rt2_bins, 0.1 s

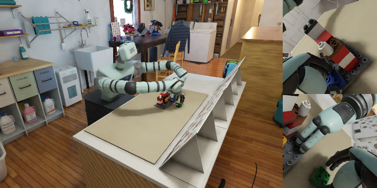R 655 46 840, 0 0 -100, 18 98 0, 43, tips 13 11 104, 20 67 105, 6 67 105. L 585 94 833, -2 -2 -100, 13 99 -2, 25, tips 13 -21 104, 20 -59 105, 5 -59 105. Base. Camera 1092 -1085 1459, -52 75 -41, 83 56 -2

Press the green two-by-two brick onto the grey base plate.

0 128 128 125 128 128 128 147 128 129 128 128 128 128 128 127 128 128 128 128 128 128 128 221 128 128 128 128 128 128 128 128 128 128 128 128
